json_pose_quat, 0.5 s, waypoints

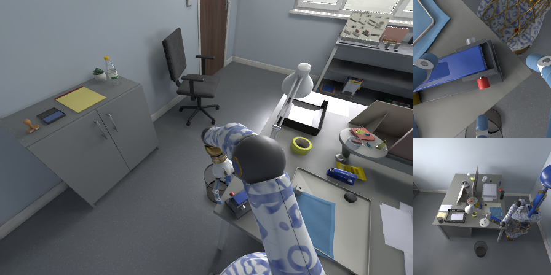R 358 288 94, -19 -51 -84, -29 85 -45, 119, tips 0 -68 147, 59 34 147, -58 34 147. Base. Head 31 46. Camera 9 193 764, 59 36 -72, 52 -85 0
{"arm": {"position": [0.358, 0.288, 0.094], "rotation": [0.129, 0.121, -0.952, 0.250], "gripper": 0.119, "thumb": [0.000, -0.068, 0.147], "index": [0.059, 0.034, 0.147], "middle": [-0.058, 0.034, 0.147]}, "base": [0.000, 0.000, 0.000], "head": [0.550, 0.799]}

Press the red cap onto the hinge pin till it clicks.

{"arm": {"position": [0.352, 0.284, 0.098], "rotation": [0.070, -0.053, -0.970, 0.228], "gripper": 0.122, "thumb": [0.000, -0.069, 0.147], "index": [0.060, 0.035, 0.147], "middle": [-0.059, 0.035, 0.147]}}
